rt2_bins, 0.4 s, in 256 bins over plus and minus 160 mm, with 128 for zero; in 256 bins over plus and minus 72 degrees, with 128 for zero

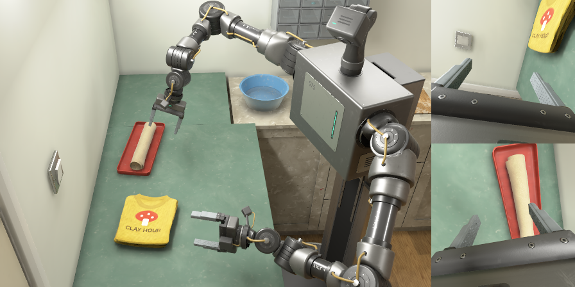R 521 -438 138, 34 0 -94, 84 -45 31, 90. L 586 116 166, 81 -58 -4, -3 2 -100, 110. Base. Camera 877 1001 1233, -29 -72 -63, -93 37 0

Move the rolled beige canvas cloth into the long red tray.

1 128 128 128 128 128 128 46 128 128 128 128 128 128 1 128 128 128
